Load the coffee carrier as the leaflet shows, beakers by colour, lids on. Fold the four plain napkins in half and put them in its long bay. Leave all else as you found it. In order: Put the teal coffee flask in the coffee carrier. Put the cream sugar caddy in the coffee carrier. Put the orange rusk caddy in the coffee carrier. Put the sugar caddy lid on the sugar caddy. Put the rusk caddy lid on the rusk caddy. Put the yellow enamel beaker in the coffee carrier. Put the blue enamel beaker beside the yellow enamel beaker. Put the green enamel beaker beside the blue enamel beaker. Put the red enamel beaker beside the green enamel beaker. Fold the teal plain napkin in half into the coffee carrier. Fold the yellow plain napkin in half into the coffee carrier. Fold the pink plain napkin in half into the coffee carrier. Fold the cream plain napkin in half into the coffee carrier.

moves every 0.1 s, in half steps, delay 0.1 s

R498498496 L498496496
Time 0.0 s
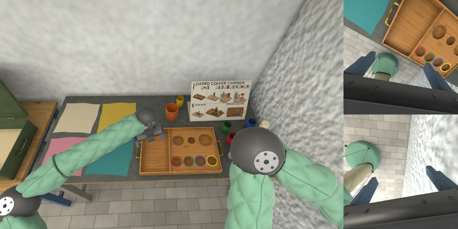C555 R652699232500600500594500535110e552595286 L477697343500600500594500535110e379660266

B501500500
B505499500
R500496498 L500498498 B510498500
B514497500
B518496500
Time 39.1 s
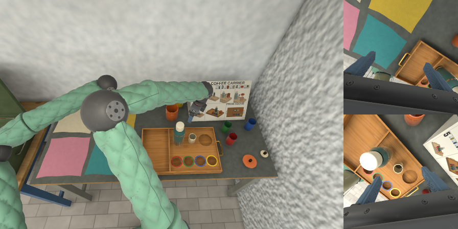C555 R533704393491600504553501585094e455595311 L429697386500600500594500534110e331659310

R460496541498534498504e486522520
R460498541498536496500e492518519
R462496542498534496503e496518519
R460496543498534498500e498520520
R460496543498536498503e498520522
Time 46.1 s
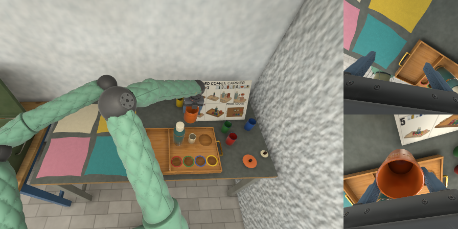C555 R541723408500600500600500504085e461607329 L430697386500600500594500534110e331659310

R565500431e535490508
R561500429e535490506
R560502427e535490506
R559504429e537492508
R552510438e536496512
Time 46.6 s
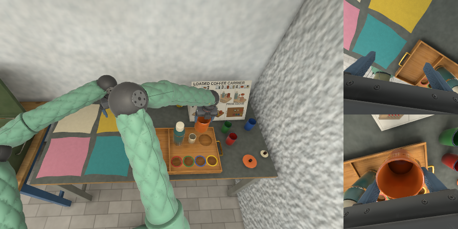C555 R557725390500600500600500504085e471600327 L430697386500600500594500534110e331659310

R539514450
R524524463
R513534474
R504540483
R501540488e515524529
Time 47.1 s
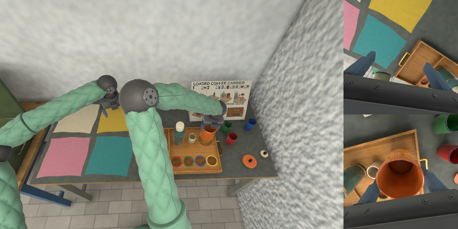C555 R563733382500600500600500504085e477600330 L429697386500600500594500534110e331659310

R499536488e515522527
R499530490e513522525
R499518492
R499510494
R498502496
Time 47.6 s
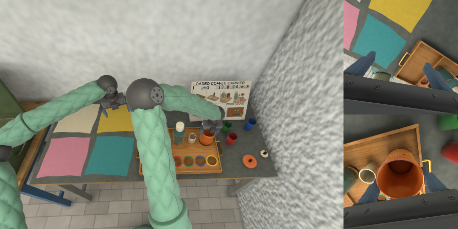C555 R564741380500600500600500504085e481602332 L430697386500600500594500534110e331659310

hold
R500496498
hold
hold
hold
R498496496
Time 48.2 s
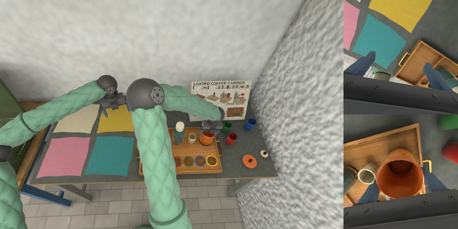C555 R564741380500600500600500504085e481602333 L430697386500600500594500534110e331659310

R498498496
R497500494
R497504494
R498506496
R500506498
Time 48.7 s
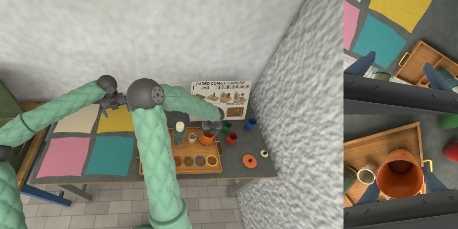C555 R563743380500600500600500504085e481603333 L429697386500600500594500534110e331659310

R500506498
R500506498
R498506496
R498506496
R498506496
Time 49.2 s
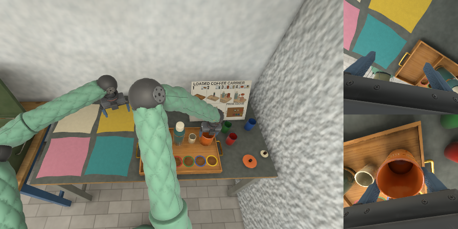C555 R563746380500600500600500504085e482604335 L430697386500600500594500534110e331659310

R500506498
R500506498
R500506498
R500504498
R500496498
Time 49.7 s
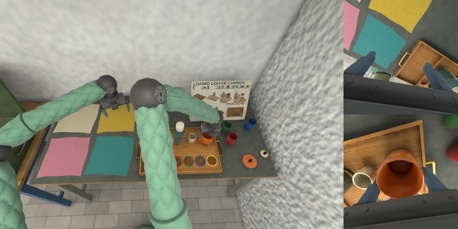C555 R563748380500600500600500504085e483605336 L429697386500600500594500534110e331659310

hold
hold
hold
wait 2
R500496496500500500515
hold
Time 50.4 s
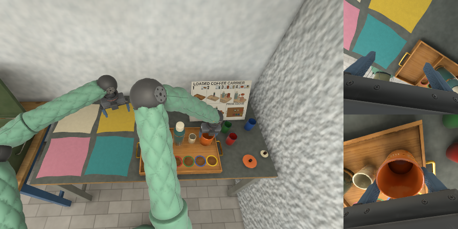C555 R563748380500600500600500504085e483605336 L430697386500600500594500534110e331659310

hold
hold
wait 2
R498488498
R498476498
R498458498
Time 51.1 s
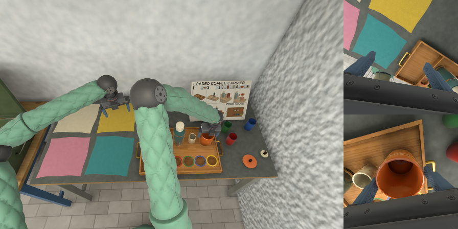C555 R563747380500600500600500504100e482604335 L430697386500600500594500534110e331659310

R500444498
R502430498e476490482
R506426495500502500496e478488482
R517434494502508500500e485494490
R533448490502514498490e496502500
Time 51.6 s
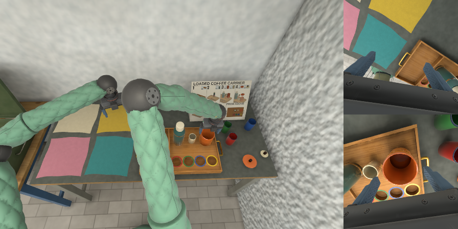C555 R564732380500600500600500503096e477599328 L429697386500600500594500534110e331659310

R551472486504522498500
R567486483506530497493
R576494480506534497500
R578496479506534495493e534524535
R578498479506534495500e538524534
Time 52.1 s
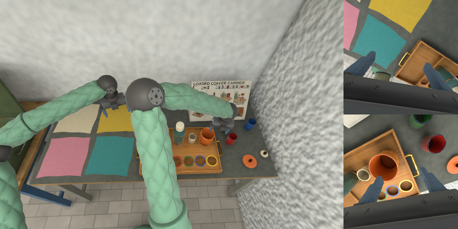C555 R580727376502600504598499480076e485600331 L430697386500600500594500534110e331659310

R580496479506536495493e538526534
R580498479506536495500e538530536
R580498479506536495494e538530536
R580498477508536495500
R580498477508536495493
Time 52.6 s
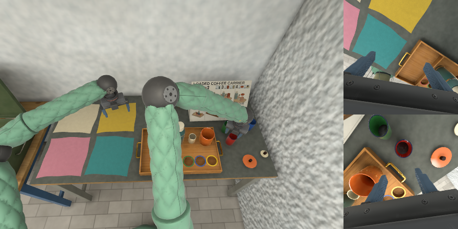C555 R600727372508599507586497450063e496603337 L430697386500600500594500534110e330659310

R580496479506534495500
R580496479506534495493e544536533
R578498479506536495500e546534531
R580498477508536495494
R578500477506534495500
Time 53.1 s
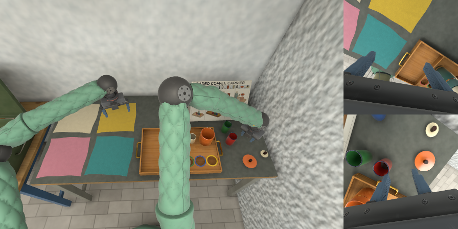C555 R621727367514599509566498425043e508609343 L430697386500600500594500534110e330659310

R578502477506532495497
R570510480506526497500e549540529
R565520483504518498500e555534522
R559530484502512498500
R551540486
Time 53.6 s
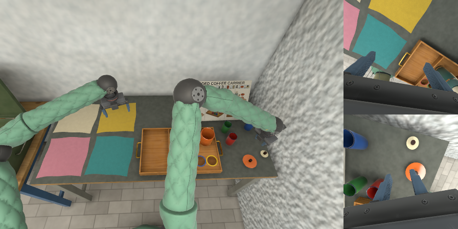C555 R640731363518598509547500412041e522616348 L430697386500600500594500534110e330659310

R547544489
R545546489
R547546487e560536512
R545544487
R541540488
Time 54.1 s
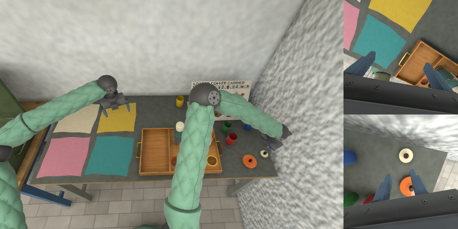C555 R653744360518598509546499411041e538623349 L430697386500600500594500534110e330659310

R533534492
R523522493
R513512495
R506502495
hold
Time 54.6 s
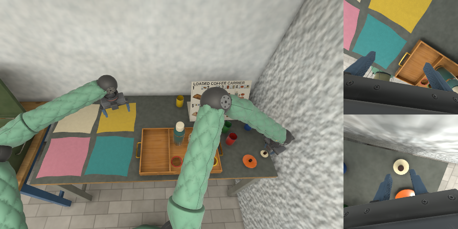C555 R660751359518598509546499411041e544627350 L430697386500600500594500534110e330660309

hold
hold
R500502498502500500497
R502508500502500500494
R502518500
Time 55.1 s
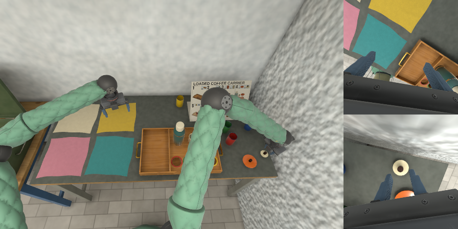C555 R660752359519598510546500411035e546627350 L430697386500600500594500534110e330660309

R502526502e511528513
R500530502e515528510
R500528500e513528511
R500524498e511528513
R500520498500500500497
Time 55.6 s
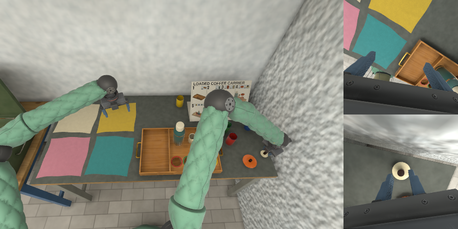C555 R660760359519598510546500411035e549630350 L430697386500600500594500534110e330660309

R500518498
R500516498
R500510498
R498506498
hold
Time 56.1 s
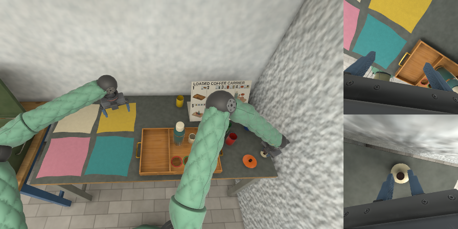C555 R661765360518598510546500411032e551633351 L430697386500600500594500534110e330659309

hold
hold
R500498496500500500493
R500500498500500500468
R500500498
hold
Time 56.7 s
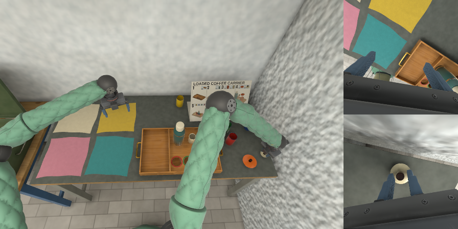C555 R661765360518598510546500411017e551633352 L430697386500600500594500534110e330659309

hold
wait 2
R496490496
R494480497
R490464497e480494502
R483450496
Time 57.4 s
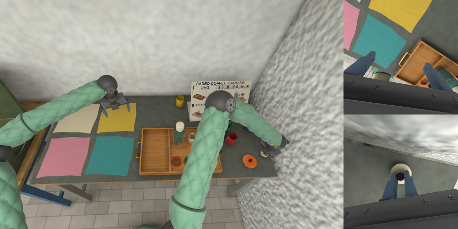C555 R660762359518598510546500411016e549631351 L430697386500600500594500534110e330659309

R475438497502498500500
R467430495500496500500
R459426494500490500500e447466496
R449424493500484500500e446456488
R441422494500478500500e443448478
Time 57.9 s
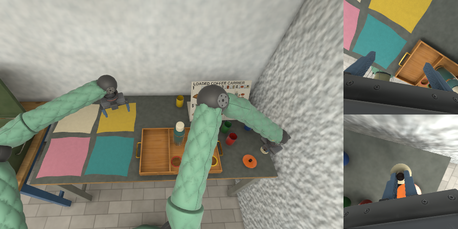C555 R651746359518598511552500415016e538619347 L429697386500600500594500534110e330659309

R435422493500472500500
R431432495500468500500
R435446497500468500500
R438464503500466500500e461466476
R442478506500466500500e473470477
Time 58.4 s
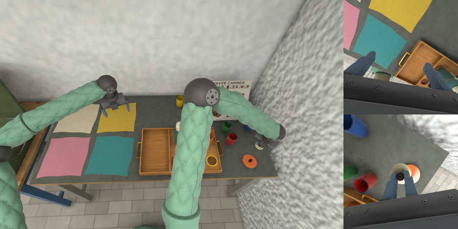C555 R634731359515598516573500432016e524604337 L429697386500600500594500534110e330660310

R443488508498464500500e480474480
R443490510500462500500e482476480
R443494508500462500500e484480482
R441494508500462502500e486482481
R443492508500464500500e486482481
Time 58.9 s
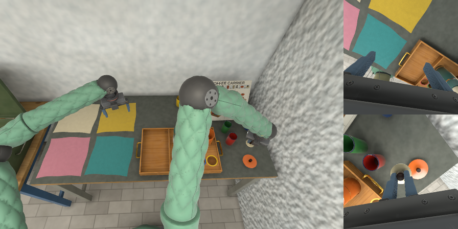C555 R620730361509598519591500459016e520594329 L430697386500600500594500534110e330659310

R445492510500464500500e488484483
R445492508500464500500e490484483
R443494508500464502500
R443492508500464500500
R443492508500462500500
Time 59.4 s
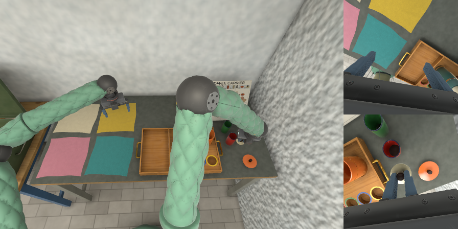C555 R605729365502598521600500491016e518588321 L430697386500600500594500534110e330659310

R445494508500464500500
R443494508500464500500e497490486
R445492508500464500500e495490487
R442492506500462500500
R442494506500464502500
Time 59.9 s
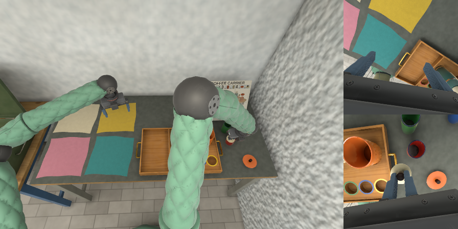C555 R591728367496598520597499523016e516582314 L430697386500600500594500534110e330659310

R442494506500464500500
R445492508500464500500e477504507
R445492508500462500500e462510516
R443492508500462500500e462512516
R442494506500462500500e458512519
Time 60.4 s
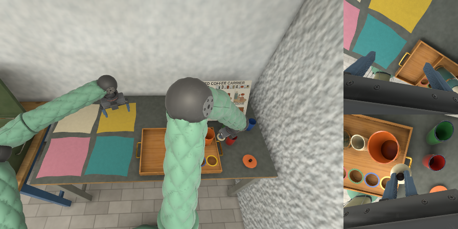C555 R577727370489598517585500553016e509581312 L429697386500600500594500534110e330660310

R444494506500464500500e454516521
R444494504500464502500e458514519
R444492506500464502500e456516519
R444492506502464500500e450518522
R444494506502464500500e458514517
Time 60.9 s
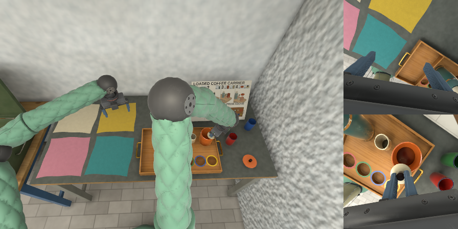C555 R563726372484598513563500578016e498582312 L430697386500600500594500534110e331659310

R444494506500464500500e469510509
R447496508500468500500e462518516
R449500512500474500500e444528526
R447508516500482500500e449530530
R450514518500488500500e465526528
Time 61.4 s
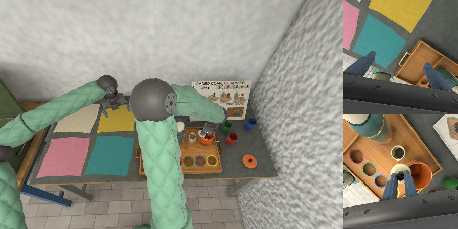C555 R549727375482598509541500591016e487585314 L429697386500600500594500534110e331659310

R458520517
R466524516
R475526511
R481528506
R488530499
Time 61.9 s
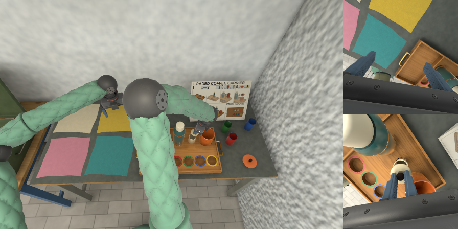C555 R541734380481598508539500592016e484588318 L430697386500600500594500534110e331659310

R494530497
R496528496
R498522498
R498514498
R498508498
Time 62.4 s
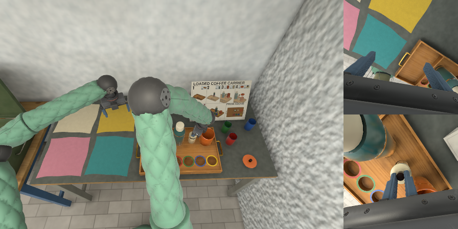C555 R540741380481598508539500592016e486591322 L430697386500600500594500534110e331659310

hold
hold
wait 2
R500498498
R502500498
R502502498
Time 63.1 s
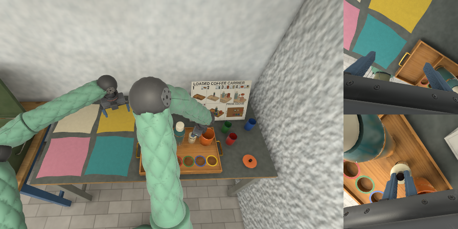C555 R540742380481598508539500592016e487591323 L430697386500600500594500534110e331659310

R500502496
R500504496e506512515
R500504496
R500502498
R498502498
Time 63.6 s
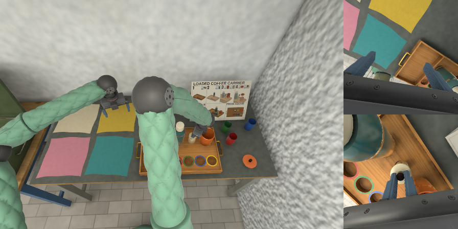C555 R540744379481598508539500592016e489591323 L430697386500600500594500534110e331659310

R498502498
R500504498
R500504498
R500504496
R500502496
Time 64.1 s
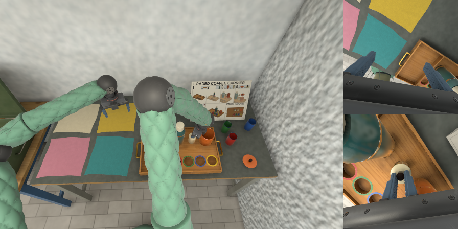C555 R540746380481598508539500592016e490592324 L429697386500600500594500534110e331659310

R500502496
R500504498
R500506498
R500498498
hold
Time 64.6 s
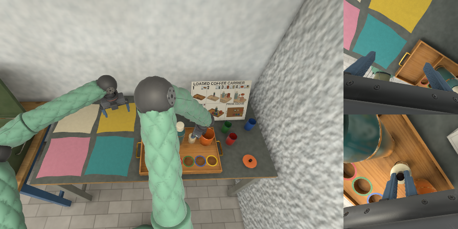C555 R540746380481598508539500592016e490592325 L429697386500600500594500534110e331659310

hold
hold
hold
hold
hold
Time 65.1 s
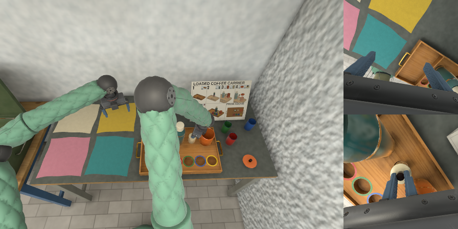C555 R540746380481598508539500592016e490592324 L430697386500600500594500534110e331659310

hold
R498500496
R498502496
R498504496
R500506498
R500508498
R498510498
R498512496
R498514496
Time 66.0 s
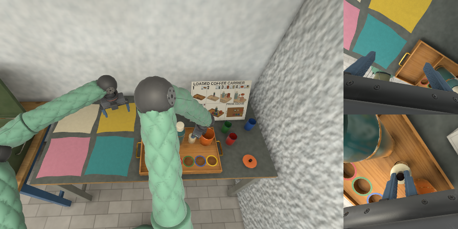C555 R540746380481598509539499592016e490593325 L429697386500600500594500534110e331659310

R500516496
R500516496
R498514496
R498514496
hold
